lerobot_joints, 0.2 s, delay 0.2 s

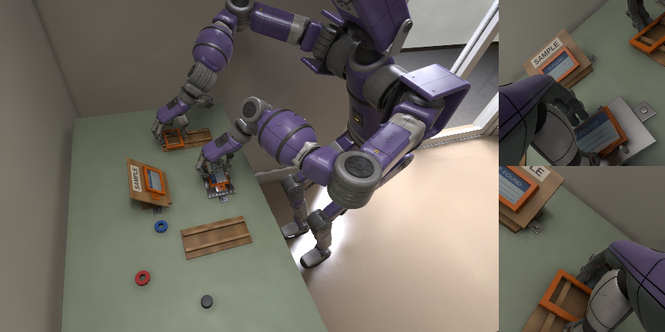R joints 138 44 -121 97 -121 51 -105, 628 -199 21, 0 1 -100, 100 -9 0, 54, tips 15 12 125, 24 81 126, 6 81 126, -10 40 66. L joints 117 25 -90 105 48 -81 74, 558 2 38, 0 6 -100, -99 15 1, 45, tips 15 -17 124, 23 -76 125, 6 -76 125, -10 -41 62. Torso joints 310. Camera 794 545 690, -37 -58 -72, -89 44 10
{"right_j1.pos": 137.9, "right_j2.pos": 43.8, "right_j3.pos": -120.8, "right_j4.pos": 97.3, "right_j5.pos": -121.0, "right_j6.pos": 51.1, "right_j7.pos": -105.1, "right_grip.pos": 56, "right_thumb_x.pos": 14.8, "right_thumb_y.pos": 11.7, "right_thumb_z.pos": 124.6, "right_index_x.pos": 23.9, "right_index_y.pos": 80.8, "right_index_z.pos": 125.7, "right_middle_x.pos": 6.3, "right_middle_y.pos": 80.6, "right_middle_z.pos": 125.7, "right_ring_x.pos": -9.9, "right_ring_y.pos": 40.2, "right_ring_z.pos": 65.8, "left_j1.pos": 117.5, "left_j2.pos": 25.3, "left_j3.pos": -89.7, "left_j4.pos": 105.2, "left_j5.pos": 47.9, "left_j6.pos": -80.9, "left_j7.pos": 73.7, "left_grip.pos": 46, "left_thumb_x.pos": 15.4, "left_thumb_y.pos": -16.8, "left_thumb_z.pos": 124.2, "left_index_x.pos": 23.4, "left_index_y.pos": -76.4, "left_index_z.pos": 125.1, "left_middle_x.pos": 6.5, "left_middle_y.pos": -76.4, "left_middle_z.pos": 125.5, "left_ring_x.pos": -10.1, "left_ring_y.pos": -41.2, "left_ring_z.pos": 61.5, "t1.pos": 309.8}

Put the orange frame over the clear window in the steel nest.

{"right_j1.pos": 137.9, "right_j2.pos": 43.8, "right_j3.pos": -120.8, "right_j4.pos": 97.3, "right_j5.pos": -120.9, "right_j6.pos": 51.1, "right_j7.pos": -105.1, "right_grip.pos": 39, "right_thumb_x.pos": 15.5, "right_thumb_y.pos": 19.1, "right_thumb_z.pos": 124.6, "right_index_x.pos": 24.0, "right_index_y.pos": 79.3, "right_index_z.pos": 124.8, "right_middle_x.pos": 6.3, "right_middle_y.pos": 77.2, "right_middle_z.pos": 124.5, "right_ring_x.pos": -9.9, "right_ring_y.pos": 40.2, "right_ring_z.pos": 62.8, "left_j1.pos": 117.4, "left_j2.pos": 25.3, "left_j3.pos": -89.7, "left_j4.pos": 105.2, "left_j5.pos": 47.8, "left_j6.pos": -80.9, "left_j7.pos": 73.7, "left_grip.pos": 50, "left_thumb_x.pos": 15.5, "left_thumb_y.pos": -15.7, "left_thumb_z.pos": 124.2, "left_index_x.pos": 23.4, "left_index_y.pos": -78.7, "left_index_z.pos": 125.1, "left_middle_x.pos": 6.5, "left_middle_y.pos": -78.6, "left_middle_z.pos": 125.0, "left_ring_x.pos": -10.0, "left_ring_y.pos": -40.2, "left_ring_z.pos": 64.5, "t1.pos": 309.8}
